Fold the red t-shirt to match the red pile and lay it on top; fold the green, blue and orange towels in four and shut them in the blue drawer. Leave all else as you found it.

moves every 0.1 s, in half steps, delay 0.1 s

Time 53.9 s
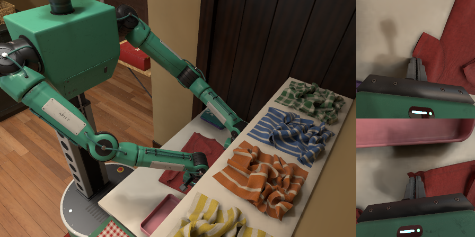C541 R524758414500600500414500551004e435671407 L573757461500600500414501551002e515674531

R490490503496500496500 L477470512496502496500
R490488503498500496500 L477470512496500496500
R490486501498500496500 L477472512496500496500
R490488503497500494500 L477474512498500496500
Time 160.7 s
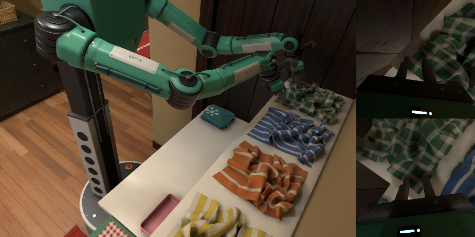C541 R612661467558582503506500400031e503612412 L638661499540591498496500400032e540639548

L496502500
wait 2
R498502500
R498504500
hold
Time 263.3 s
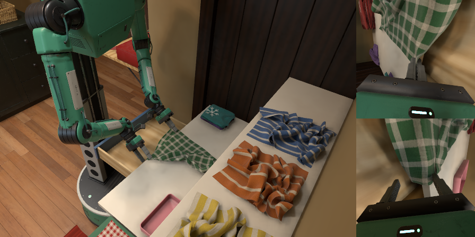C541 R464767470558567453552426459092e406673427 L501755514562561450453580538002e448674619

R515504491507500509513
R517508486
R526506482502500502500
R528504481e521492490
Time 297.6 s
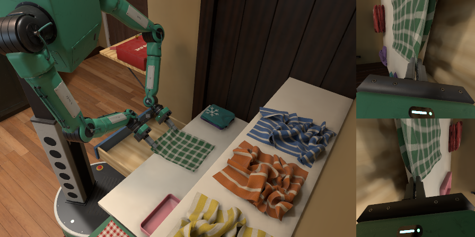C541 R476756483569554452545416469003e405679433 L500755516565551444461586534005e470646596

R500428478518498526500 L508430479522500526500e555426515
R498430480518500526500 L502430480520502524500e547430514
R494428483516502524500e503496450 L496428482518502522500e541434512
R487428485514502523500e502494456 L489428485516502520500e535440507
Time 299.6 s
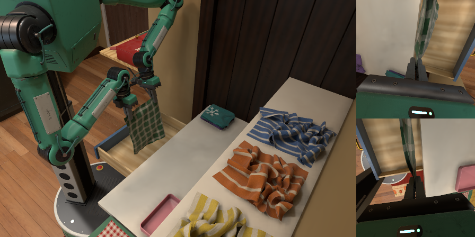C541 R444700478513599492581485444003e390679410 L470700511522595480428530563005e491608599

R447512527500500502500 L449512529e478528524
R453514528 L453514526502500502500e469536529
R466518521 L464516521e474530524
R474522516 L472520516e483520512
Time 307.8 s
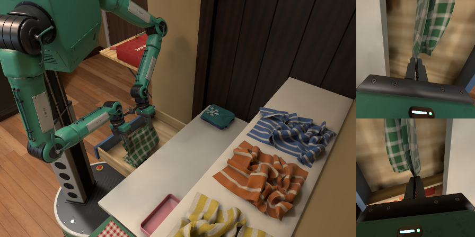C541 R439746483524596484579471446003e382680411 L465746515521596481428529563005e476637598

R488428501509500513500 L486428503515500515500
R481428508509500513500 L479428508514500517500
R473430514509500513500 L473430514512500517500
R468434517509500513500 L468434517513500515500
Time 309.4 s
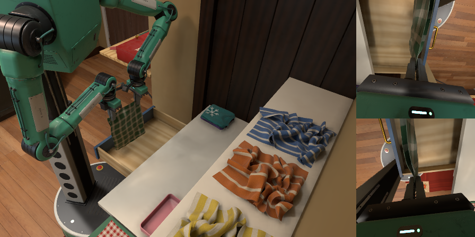C541 R423716493500600500583500444003e375680416 L449715526492599507425489566004e485622600

hold
hold
hold
hold
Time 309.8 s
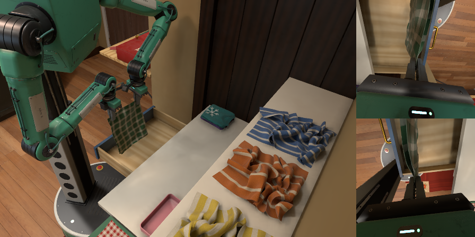C541 R423716493500600500583500444003e375680416 L449715526492599507425489566004e485622600

hold
hold
hold
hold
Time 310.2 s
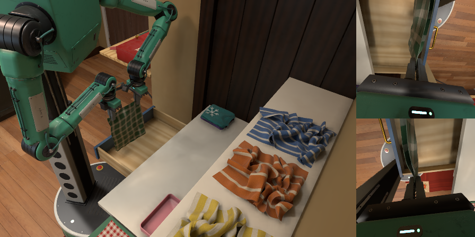C541 R423716493500600500583500444003e375680416 L449715526492599507425489566004e485622600

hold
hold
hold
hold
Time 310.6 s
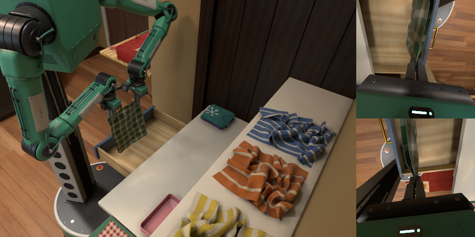C541 R423716493500600500583500444003e375680416 L449715526492599507425489566004e485622600

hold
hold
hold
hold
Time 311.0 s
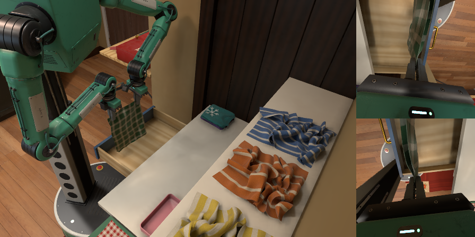C541 R423716493500600500583500444003e375680416 L449715526492599507425489566004e485622600

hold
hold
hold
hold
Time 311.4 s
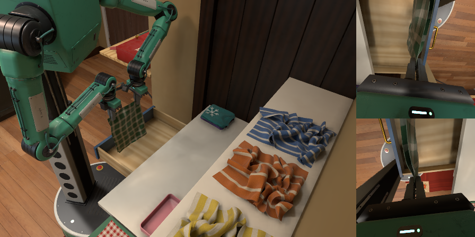C541 R423716493500600500583500444003e375680416 L449715526492599507425489566004e485622600

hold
R500510496 L500516496504500504500
R503522494 L502532496505500507500
R507524491 L505534494505500507500
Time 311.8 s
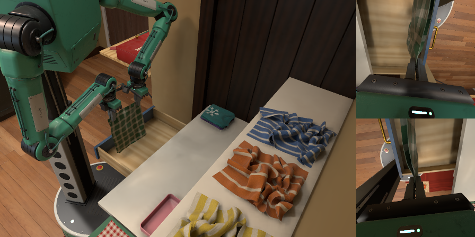C541 R423718493500600499583500444003e375680415 L449719526490599509426486566004e485623598

R511522487 L507530491
R518522484500500498500 L516526483
R524520480 L522522480
R526518476498500496500 L528518477498500498500
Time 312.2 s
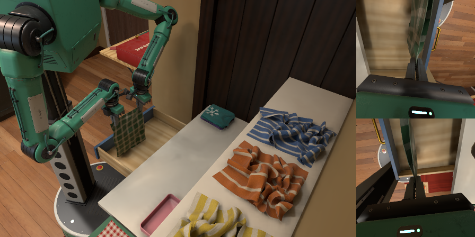C541 R427724489501600499583499444003e377680412 L453725523488599510426484565004e486626594

R528518475496500496500 L533516473
R533518473497500494500 L535516471495500493500
R537518471497500492500e524494480 L539516471491500489500
R539524469495500489500 L539520469489500487500
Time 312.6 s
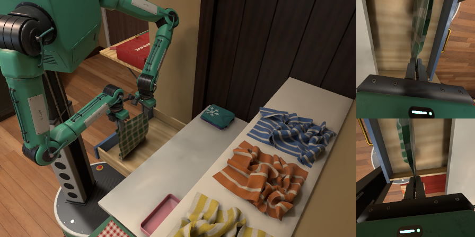C541 R435728483505600497582494444003e380679408 L461729517492600506425490566004e487627590

R541530472493500489500 L541526470487500485500
R541536472491500489500 L543532470486500483500e497514490
R543540470491500487500 L545536470486500483500
R545544470493500487500 L545540470486500483500
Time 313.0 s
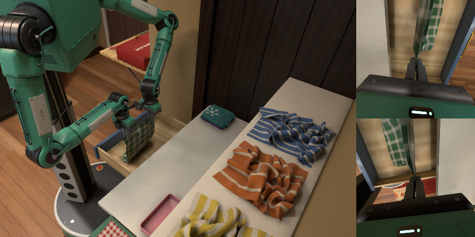C541 R445736477514599490581483444003e384679406 L471737510504600496425506566004e486631588

R547548468493500487500 L547544470486500483500
R543550470493500489500 L545546472486500483500
R541550472493500489500 L541548474486500483500
R538550475493500487500 L538548475486500483500
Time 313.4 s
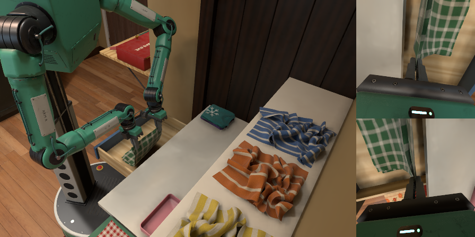C541 R455748470522596485580474446003e388678405 L481748503516598485427522565004e483638585

R534546479493500487500 L534544479487500485500
R519528488 L519526488493500491500
R504508496498500498500 L506506497498500496490
hold
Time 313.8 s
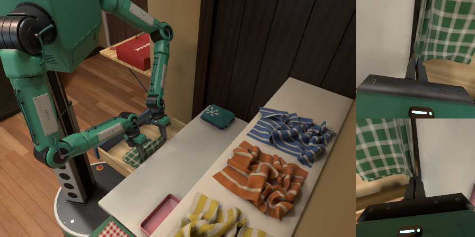C541 R460754467527595482578467447003e390678406 L486754500523595480429530563004e480642583

hold
L498498500498500500500
hold
hold
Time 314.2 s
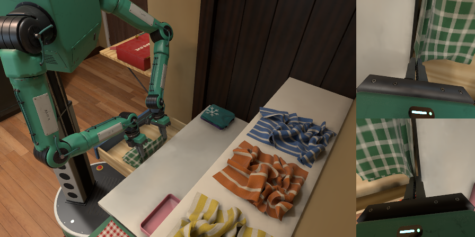C541 R460754467527594482578467447003e390678406 L486754500523595479429531563004e480642583

R483502512500500498500 L483502514498500498500
R468506525498500496500 L467506527498500496500
R461510533496500496500 L459512532496500496500
R461514533496500496500 L461514534496500496500e475512528
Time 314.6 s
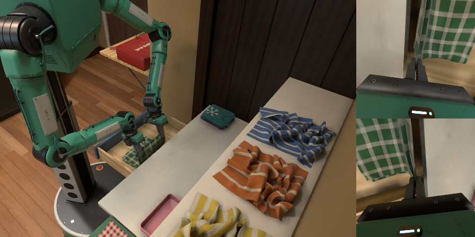C541 R454756472529594480577465447003e387679409 L480755505524594478429533563004e476644588

R463520531 L461520534496500496500
R463528529496502496500 L459528532496500496500
R463532531 L461532533
R463534533498500496500 L461534534496500496500
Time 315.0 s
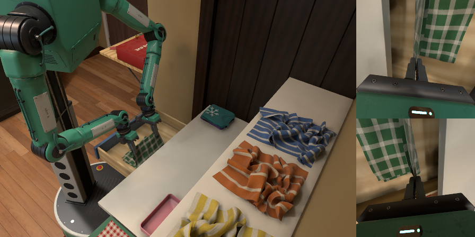C541 R446763480532592478576461447003e384681416 L471762513527593475430536562004e469648594

R463536529498500496500e495502530 L461536533497500494500
R463538527498500496500 L463538531497500494500
R468540523496500496500 L467540527495500493500
R470544523496500496500 L470542525495500493500
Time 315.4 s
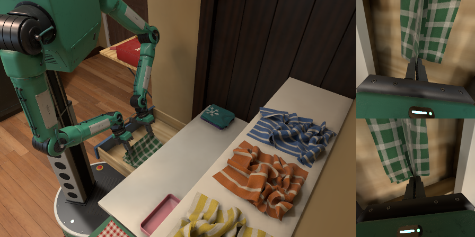C541 R439771485535591476575458448003e382681424 L464770519530591473432541560004e459654598

R476548520496500496500 L474544522495500493500
R479546514496498496500 L478542516495500493500
R487528509 L487526509
R494508501500500498500
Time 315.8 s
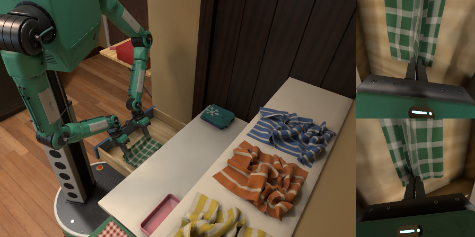C541 R435780489537589474574455450003e382681432 L459779523534589470433545559004e450659599

hold
L498498498
hold
hold
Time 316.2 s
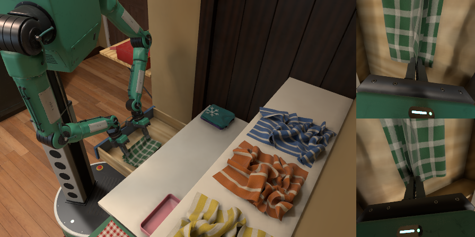C541 R435780489538589474573454450003e382681431 L460779523534589470433545559004e450659599

hold
hold
R498496498500500500514 L500496498500500500513
R498494498500500500515 L500492498500500500514
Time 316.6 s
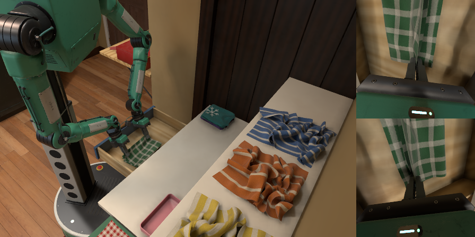C541 R435779489538589474573454450016e382681431 L460779523534589470433545559009e451659599

R498494500 L498492500
R498492502 L496492500
R493486505 L492488503e505494507
R487480507 L487480507e505490513
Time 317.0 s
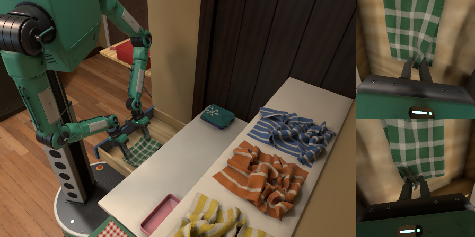C541 R434777490538589474573454450018e381681431 L459776524534589470433545559018e451658600

R483474508 L485474511e502486520
R483468512500500500503 L481468512500500500503
R481462514502500502500 L481462512502500500500
R481456512502500502503 L481454512502500502503
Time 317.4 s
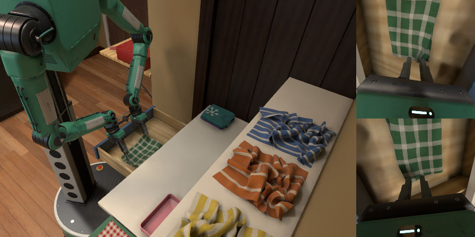C541 R431771492537589475574455450021e378681429 L455770526533589470433545559021e451654606

R487444507 L487444507502500502500
R494432501500500500511e492498477 L494434499502500500511
R503426488502500504500 L505428490504500502500
R512422475503500506500 L512424481505500507500e539464508
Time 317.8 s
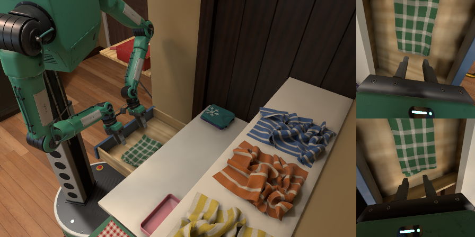C541 R430756492535590476575457449035e375681424 L454756527532591472432543560035e455647612

R517422469505500507500 L517424473505500507500e544464500
R517426469505502507500 L516430475505500507500e538468500
R508454481 L507458485
hold
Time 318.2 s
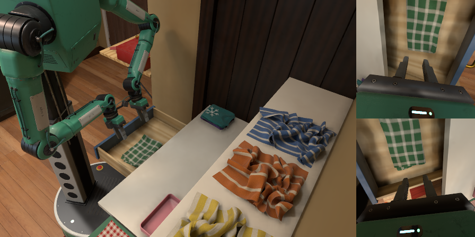C541 R433742487531593479576463447035e374680417 L458742522528593475430537561035e462641612

R498498500 L498498500
hold
hold
hold
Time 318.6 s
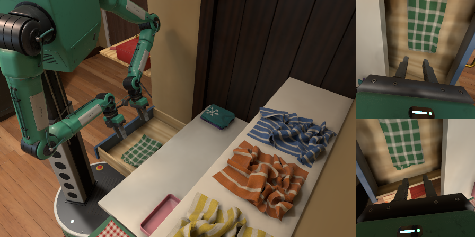C541 R433742487531593478576462447035e374680417 L458742523528593475430537561035e462641612

R500500496 L500500496
L500500496
R500500498
hold
